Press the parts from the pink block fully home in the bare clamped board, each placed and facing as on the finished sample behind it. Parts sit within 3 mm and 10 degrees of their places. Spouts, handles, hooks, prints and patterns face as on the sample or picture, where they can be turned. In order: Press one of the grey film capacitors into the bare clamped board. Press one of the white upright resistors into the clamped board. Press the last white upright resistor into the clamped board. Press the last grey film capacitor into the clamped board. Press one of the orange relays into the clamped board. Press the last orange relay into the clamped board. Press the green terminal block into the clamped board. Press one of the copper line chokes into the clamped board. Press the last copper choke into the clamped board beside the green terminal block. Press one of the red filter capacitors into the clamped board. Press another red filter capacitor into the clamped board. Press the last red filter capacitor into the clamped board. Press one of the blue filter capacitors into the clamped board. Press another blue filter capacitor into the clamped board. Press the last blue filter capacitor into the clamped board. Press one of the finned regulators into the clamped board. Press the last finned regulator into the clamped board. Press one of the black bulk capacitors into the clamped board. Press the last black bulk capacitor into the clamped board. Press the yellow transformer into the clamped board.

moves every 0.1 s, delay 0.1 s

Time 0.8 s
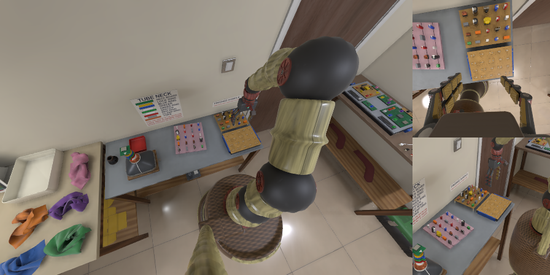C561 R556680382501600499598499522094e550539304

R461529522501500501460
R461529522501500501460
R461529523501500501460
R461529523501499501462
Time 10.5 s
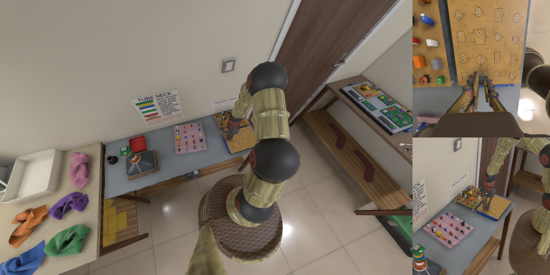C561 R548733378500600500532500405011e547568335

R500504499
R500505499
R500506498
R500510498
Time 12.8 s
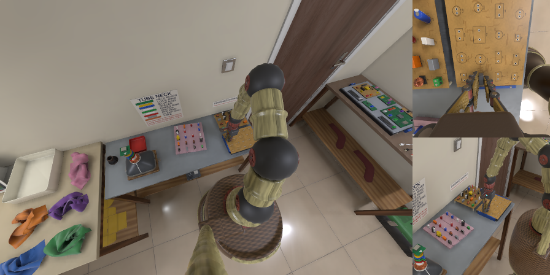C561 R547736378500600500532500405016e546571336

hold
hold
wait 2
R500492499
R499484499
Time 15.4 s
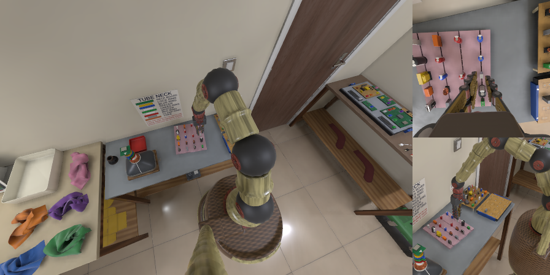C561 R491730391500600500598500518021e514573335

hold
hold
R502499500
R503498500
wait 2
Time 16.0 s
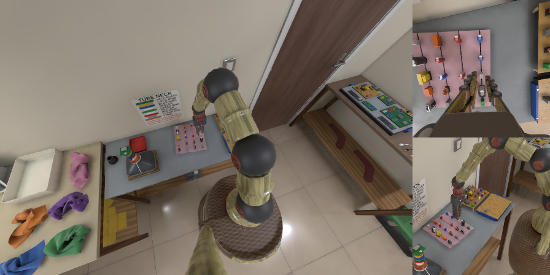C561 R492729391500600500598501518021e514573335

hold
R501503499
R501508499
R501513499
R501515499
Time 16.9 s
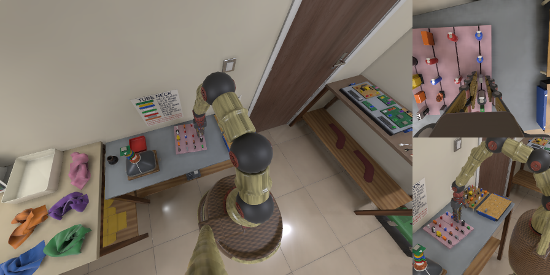C561 R492738391500600499598500518021e513579339

hold
hold
hold
hold
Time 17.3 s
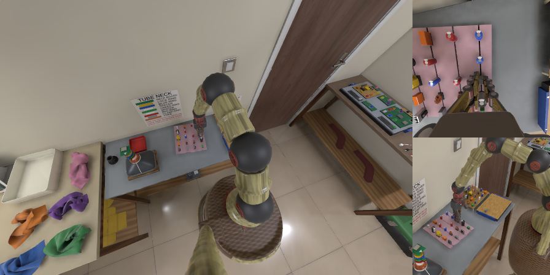C561 R492739391500600499598500518010e513580339

R501492499
R501484499
R501470499
R504460498500498500500
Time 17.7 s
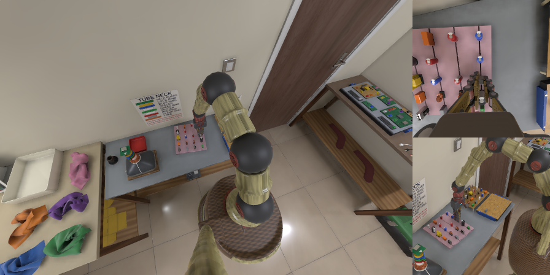C561 R492736391500600499598500518009e513578338

R514463496500493500500
R526475492500487500500
R540488488500480500500
R550495485500473500500
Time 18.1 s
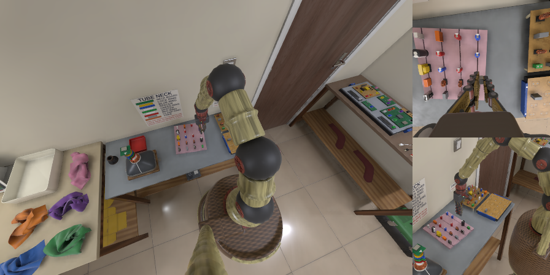C561 R497723389499600500596501528009e519567332

R555499483500470499500
R556499482500469499500
R555499483500468499500
R555498483500468499500
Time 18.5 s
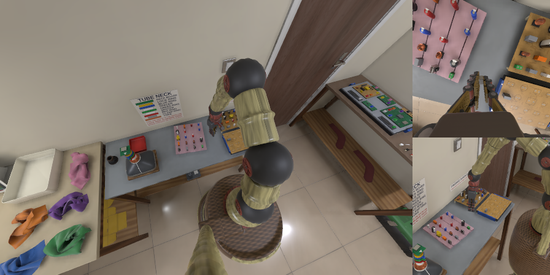C561 R519722382499600500576501565009e531562329

R555499483500469499500
R556499483500469499500
R556499483500468499500
R555499483500468499500
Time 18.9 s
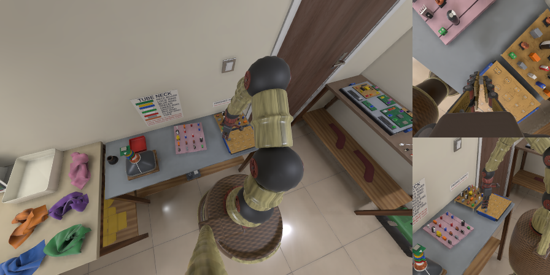C561 R542722375498600500538501592009e544559327

R555499483501469499500
R554499484501469498500
R550500485500472498500
R543503487500477499500
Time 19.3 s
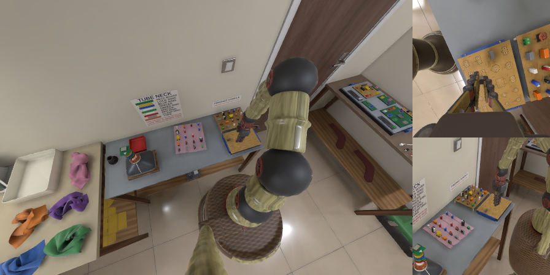C561 R565722368498600501492499600009e557558323

R528514491500485499500
R513524495500492499500
R503523498
R500514500
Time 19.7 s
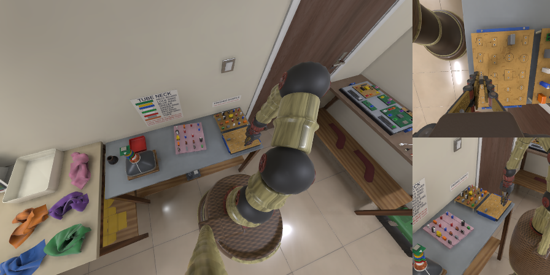C561 R578728365498600500469500595009e566563325

R499505499
hold
R500499498
R500499499
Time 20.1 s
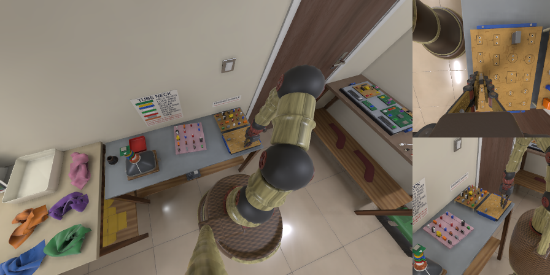C561 R578732364499600500468499595009e567566327

hold
hold
R498498499
R497498499
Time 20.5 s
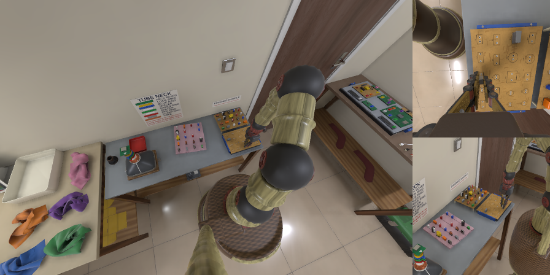C561 R578732364499600500468500595009e567566327

hold
hold
hold
hold
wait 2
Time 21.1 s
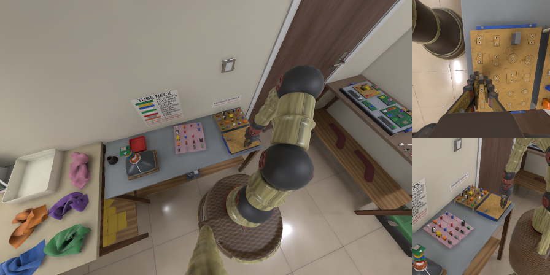C561 R578732365499600500468499595009e566566327

R499501499
R499503498
R499504498
R499504499
R499505499
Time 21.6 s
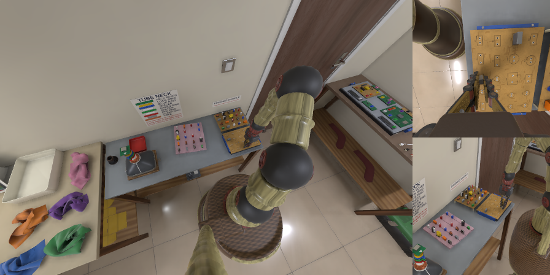C561 R578734364499600500468500595009e567567328

R500507498
R499508497
R498511496
R498510496
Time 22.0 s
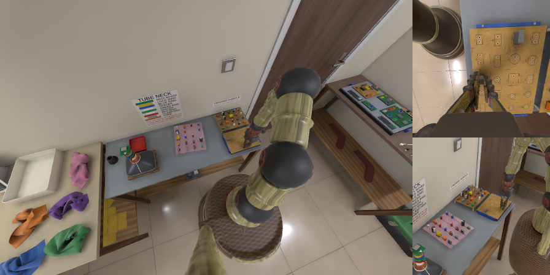C561 R578736365499600501468499595009e567569330

R498511495
R498512495
hold
R498512495499500500500
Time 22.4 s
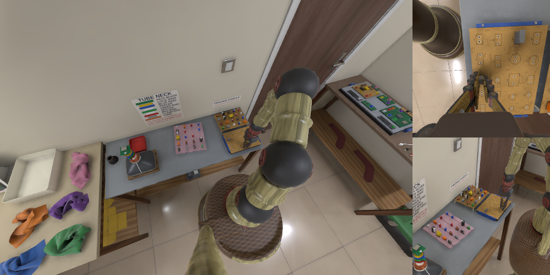C561 R578736366499600501468499595009e567569331

hold
hold
R499507496
R499502498
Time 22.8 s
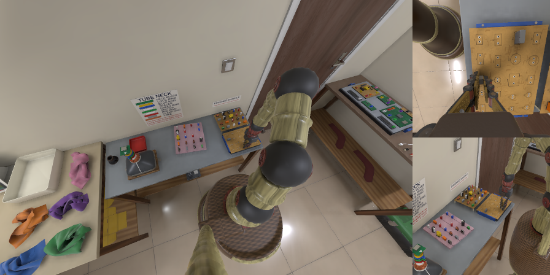C561 R578736366500600501468499595009e567569331

R499499498
R499497499
hold
hold
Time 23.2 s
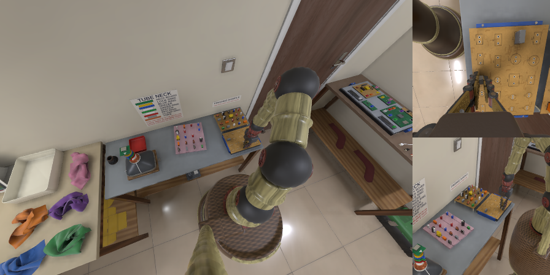C561 R578736364500600500468500595009e566569329

R499497499501500500510
R499498499
hold
hold
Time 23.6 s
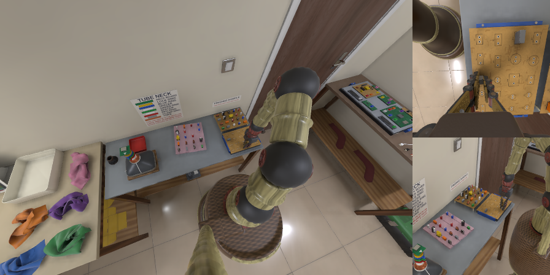C561 R578736364500600500468499595009e566569329

hold
hold
hold
hold
hold
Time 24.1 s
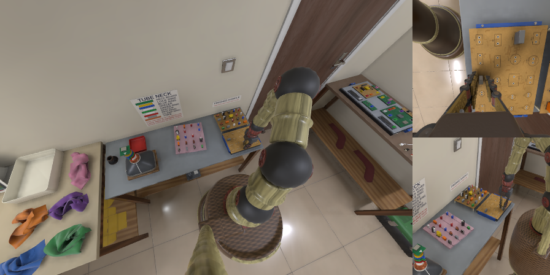C561 R578736364500600500468499595019e567569329

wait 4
R500492498
R499484498500501500500
R495473500500504500500
R488468503500507500500
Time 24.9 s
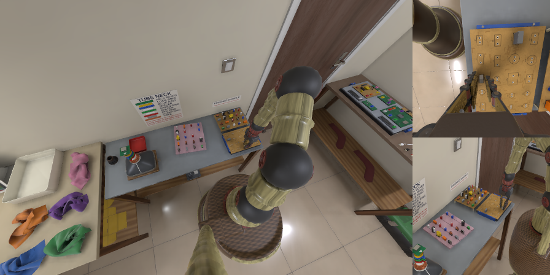C561 R577733364499600500469499595019e566566327

R474476508500512500500
R460489511500516501500
R450497514500518501500
R446498517501519501500
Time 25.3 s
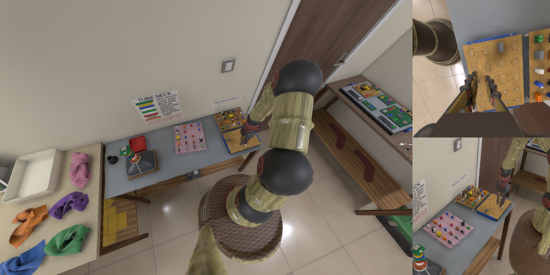C561 R567724368500600501485499599019e558560325

R445499517501518501500
R445499516501518501500
R445498516501518501500
R445498516501519502500
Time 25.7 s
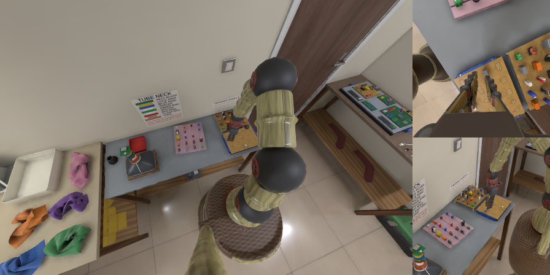C561 R545724375500600502512498599019e545561327

R445499517501519502500
R445499517501518502500
R445499517501518502500
R445499517501518502500
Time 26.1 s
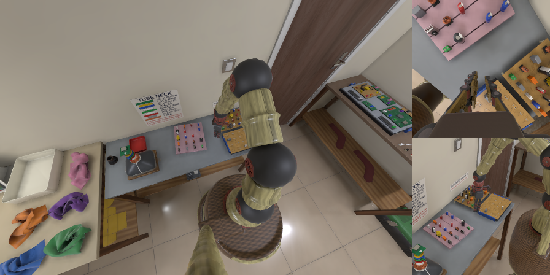C561 R522724383500600503539497592019e531563329

R446499517501518502500
R446499516501518502500
R446499517501519502500
R446499517501519502500
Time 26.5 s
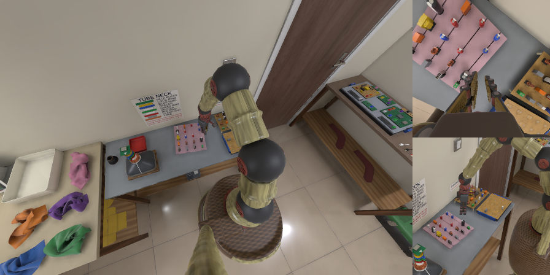C561 R498724390500600504562497578019e518567331

R446499517501518502500
R447498517501518502500
R447498516501518503500
R447498517501518503500
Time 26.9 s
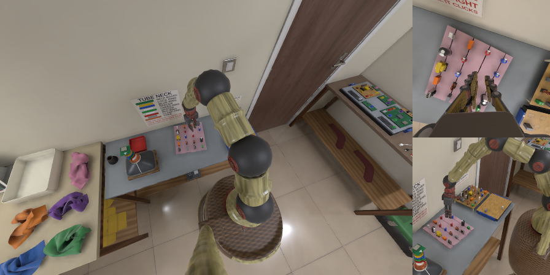C561 R475724398500600505582497558019e506574333

R447498516501518502500
R449499516501518502500
R458504513501517502500
R469508510501516502500
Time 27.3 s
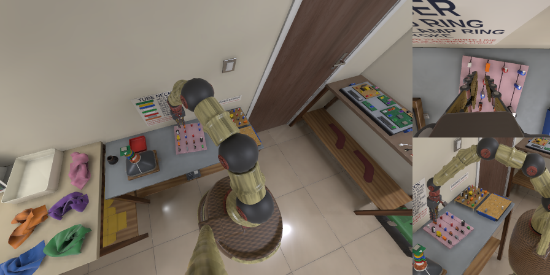C561 R452724405500600506594498534019e495583335

R484511505501511502500
R495510502
R501506499500501501500
hold
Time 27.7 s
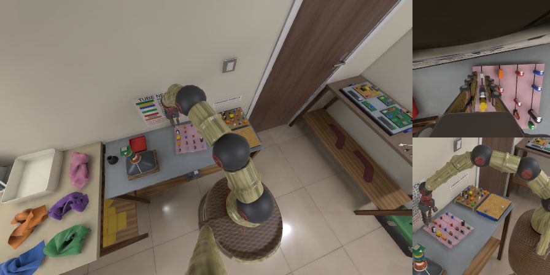C561 R444729408500600507598499518019e490591337

hold
hold
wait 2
R502498499
R503498499
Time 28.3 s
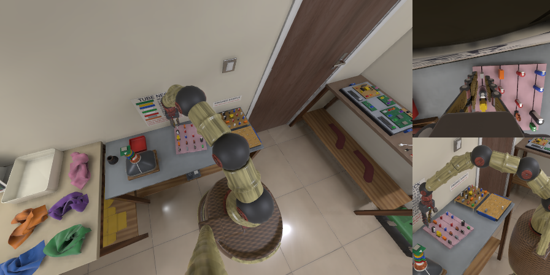C561 R443729408499600507598500518019e490591337

hold
R502498500
hold
hold
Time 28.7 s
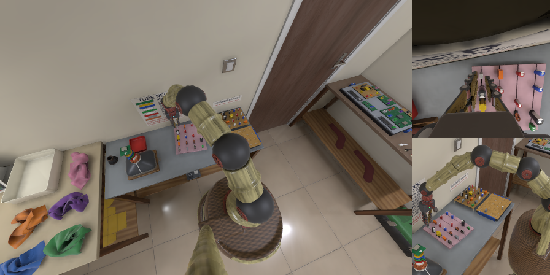C561 R444729408499600507598500518019e490591337

R501502499
R501507499
R501513500
R501515500
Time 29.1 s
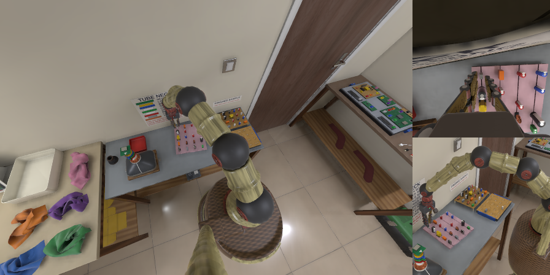C561 R444732408499600506598500518019e490592338

R502514499
R502510499500500501481
R501505500
R501502499
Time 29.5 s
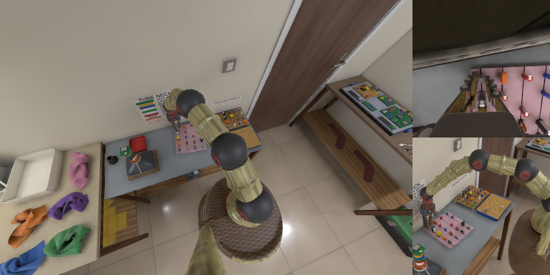C561 R444738408499600506598500518019e489597339

hold
hold
hold
hold
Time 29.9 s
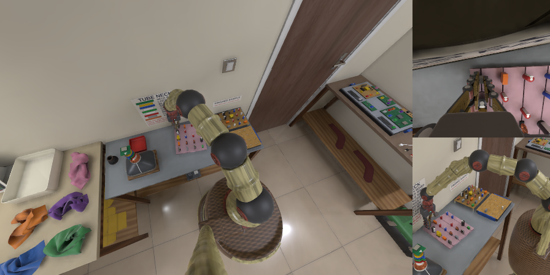C561 R444739408498600506598500518010e489598340

hold
hold
R501492500
R501484499
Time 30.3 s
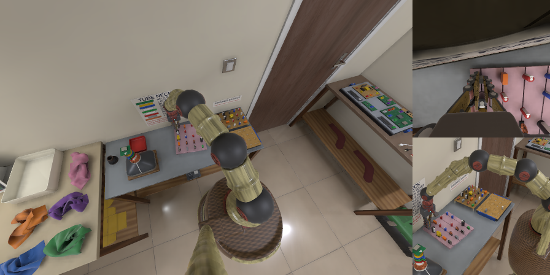C561 R444739408498600506598500518009e489598340

R502469499
R505459499500501500500
R515462498500506500500
R528475496500510499500
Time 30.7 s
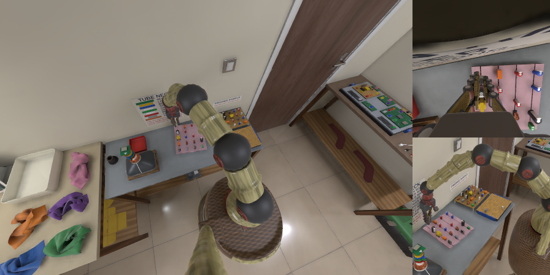C561 R445726408498600507599501516009e491589337

R542489496500512499500
R552495496499514500500
R557499495499515500500
R558498495500514500500
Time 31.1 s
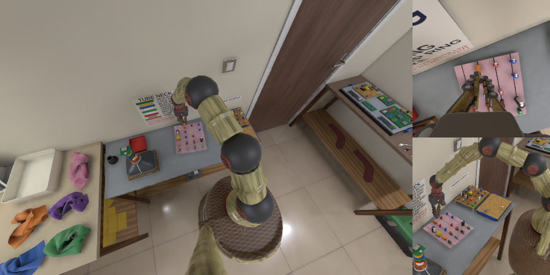C561 R464722407499600507600501497009e500580336

R558498494500514499500
R558498494500515499500
R558499494500515499500
R558499494500514499500
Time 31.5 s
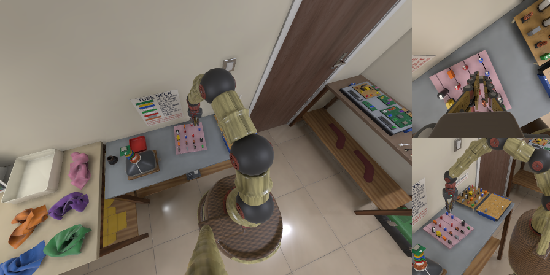C561 R488722405501600507597501475009e512573335

R558498494500514499500
R558498494500514499500
R558499494500515499500
R557498495500515499500
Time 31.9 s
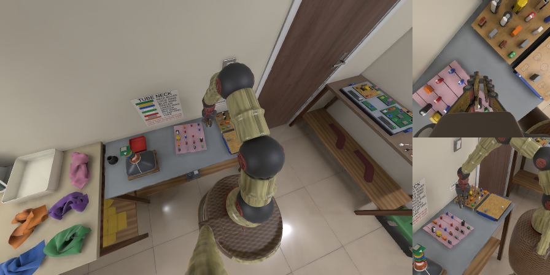C561 R512722402503600507589501455009e524569335

R557498495500514500500
R558498495500514500500
R559499494500515499500
R558498495500515499500
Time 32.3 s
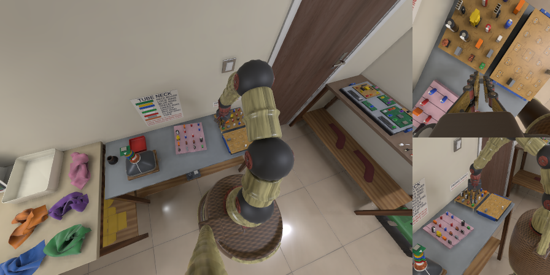C561 R537722400503600506577501437009e537567335

R557499494499514499500
R557499494500514499500
R557499495500514499500
R557498494500514499500
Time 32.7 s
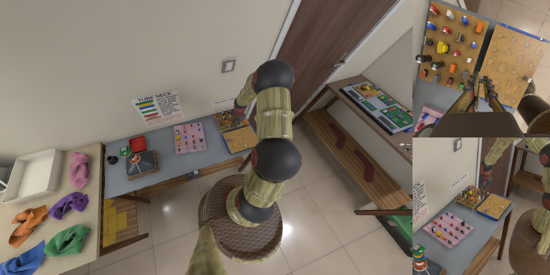C561 R561722397505600505562501422009e550566334

R557498494500515499500
R556499494500515499500
R552500495500514499500
R544502497500513499500
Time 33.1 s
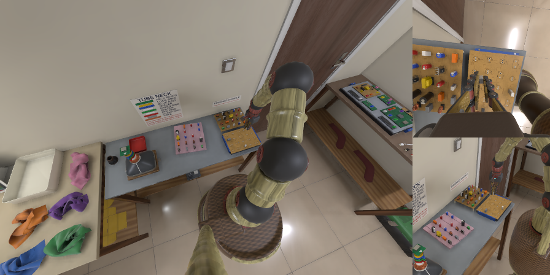C561 R585722395505600503543501410009e563567333

R529512498500510499500
R514522499500506499500
R503522499
R499514500
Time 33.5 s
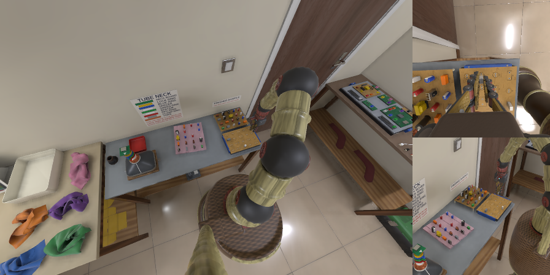C561 R596729394506600502531500405009e571573336

R499506499
hold
hold
hold
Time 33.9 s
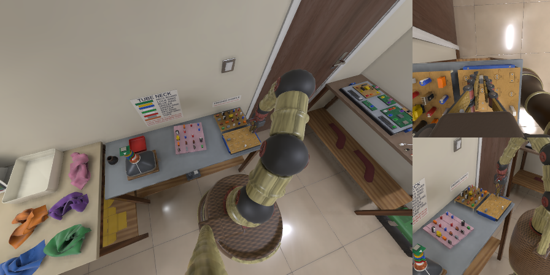C561 R596732394506600502532500405009e572576337

hold
R499498499
R498498499
R497498498
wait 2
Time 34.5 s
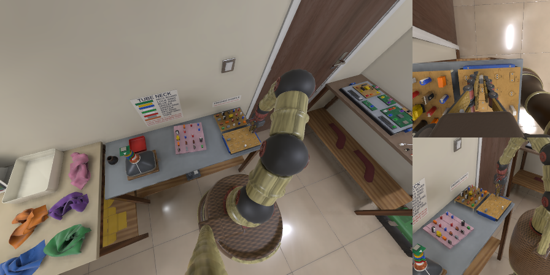C561 R595732394506600502532500405009e571576337

hold
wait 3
R499500499
R500503499
R500505498
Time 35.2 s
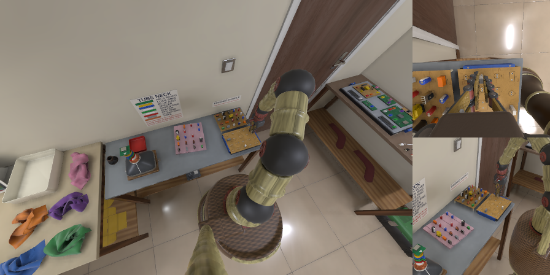C561 R595732394506600502532500405009e571576337

R500504498
R499505498
R498506498
R498509497
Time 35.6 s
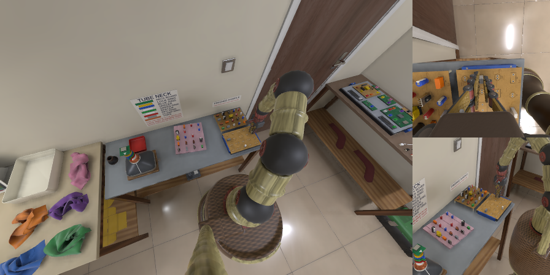C561 R595735394506600502532500405009e572578338

R499512497
R499511497
R499511496
R499512496
